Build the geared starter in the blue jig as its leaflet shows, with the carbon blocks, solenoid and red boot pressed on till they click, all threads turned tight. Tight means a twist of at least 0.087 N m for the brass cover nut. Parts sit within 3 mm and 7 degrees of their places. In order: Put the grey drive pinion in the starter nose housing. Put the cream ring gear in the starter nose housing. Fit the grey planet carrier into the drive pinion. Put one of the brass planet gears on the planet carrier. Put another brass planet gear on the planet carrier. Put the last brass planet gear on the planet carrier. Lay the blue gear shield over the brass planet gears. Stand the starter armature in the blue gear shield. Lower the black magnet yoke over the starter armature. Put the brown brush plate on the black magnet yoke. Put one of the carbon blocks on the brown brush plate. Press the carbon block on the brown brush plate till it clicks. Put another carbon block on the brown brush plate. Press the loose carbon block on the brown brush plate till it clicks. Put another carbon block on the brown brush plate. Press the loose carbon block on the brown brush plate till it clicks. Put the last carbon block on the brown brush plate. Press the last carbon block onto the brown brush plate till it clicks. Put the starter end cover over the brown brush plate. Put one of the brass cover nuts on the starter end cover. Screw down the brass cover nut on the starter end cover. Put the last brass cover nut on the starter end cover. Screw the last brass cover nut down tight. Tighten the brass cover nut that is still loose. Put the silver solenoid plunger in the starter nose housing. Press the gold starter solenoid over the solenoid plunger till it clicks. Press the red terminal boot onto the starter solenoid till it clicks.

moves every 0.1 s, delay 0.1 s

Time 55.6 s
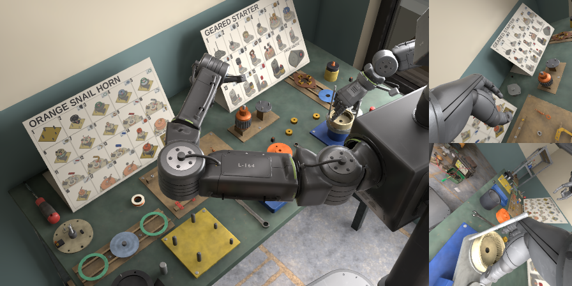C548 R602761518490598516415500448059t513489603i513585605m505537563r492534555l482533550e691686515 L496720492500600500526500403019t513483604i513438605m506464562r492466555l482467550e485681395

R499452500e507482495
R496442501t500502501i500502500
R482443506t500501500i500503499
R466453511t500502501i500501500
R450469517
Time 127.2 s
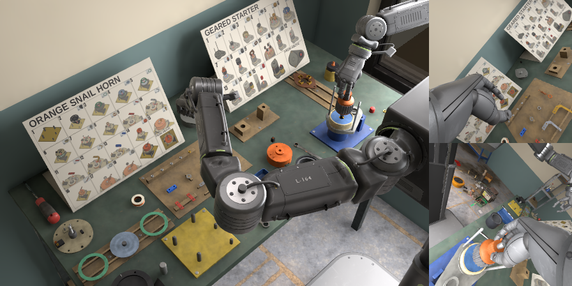C548 R601740518502600501438502422019t512523605i521554605m504554605r491536547l482535543e684681547 L488720471500600500544500410014t513479604i513442606m505463562r492466555l482467549e513682377

hold
hold
hold
R501500499
R501503499
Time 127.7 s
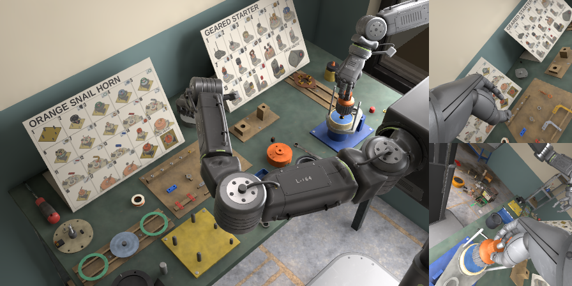C548 R601740518502600501438502422019t512523605i521554605m506554605r491536547l482535543e684681547 L488720471500600500544500410014t513479604i513442606m505463562r492466555l482467549e513682377

R501506499
R501506499500500501500
R501506499
R501505499
R501503499t504524491i497487495
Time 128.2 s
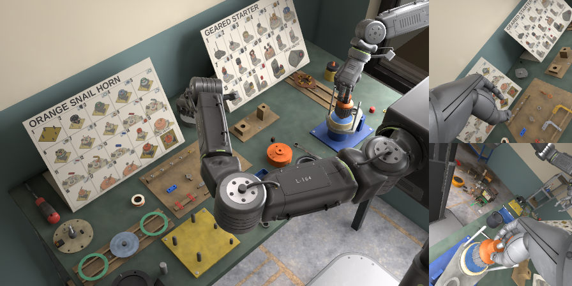C548 R601744518501600501438502422019t512523605i521554605m506554605r491536547l482535543e684683547 L488720471500600500544500410014t513479604i513442606m505463562r492466555l482467549e513682377

hold
hold
hold
R501499499
R501500500
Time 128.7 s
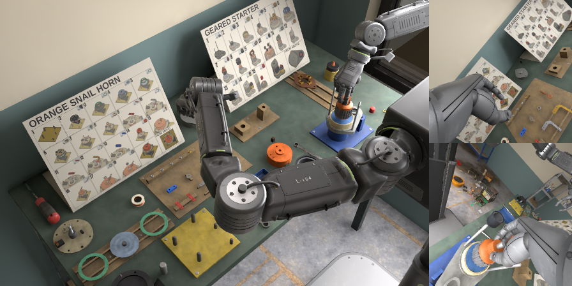C548 R601745518501600501438502422019t513523605i521555605m506554605r491536547l482535543e684683547 L488720471500600500544500410014t513479604i513442606m505463562r492466555l482467549e513682377

R501502500
R501502499
hold
hold
hold
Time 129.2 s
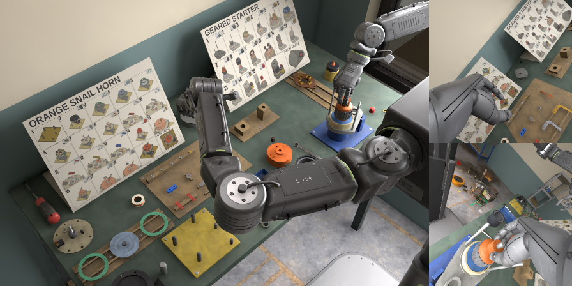C548 R601746518501600501438502422019t513523605i521555605m506554605r491536547l482535543e683684547 L488720471500600500544500410014t513479604i513442606m505463562r492466555l482467549e513682377

R501499499t502518494i498490497m500492497
Rt501506499i499496499m500497499
Rt500499500i500501500m500501500
Rt500499500i500501500m500501500
Rt500499500i500502500m500502500
Rt500498500i500502500m500502500
Rt500495500i500506500m500506500r500499501l500500501
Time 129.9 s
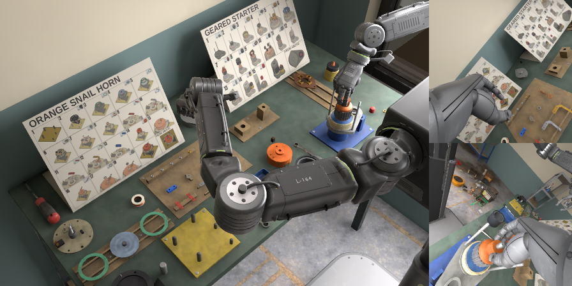C548 R601746518501600501438502422025t513520605i521557606m506557605r491536547l482535543e683684547 L488720471500600500544500410014t513479604i513442606m505463562r492466555l482467549e513682377

Rt500490500i500510500m500511500r501498503
Rt500488500i499513500m500513500r500499505l500498504
Ri499509500l501497504
Rr500500502l501498504
Rr500500502l500500503
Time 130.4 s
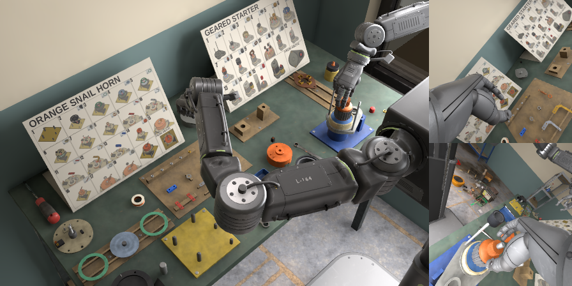C548 R601746518501600501438502422049t513508605i520570606m506570605r491534552l482533547e683684547 L488720471500600500544500410014t513479604i513442606m505463562r492466555l482467549e513682377

hold
Rr500500502l500500502
Rr500500502
Rt500501500
hold
Rr500500501
hold
R501493500
R501481500
R496473493500499500500t500499500i500501500m500501500
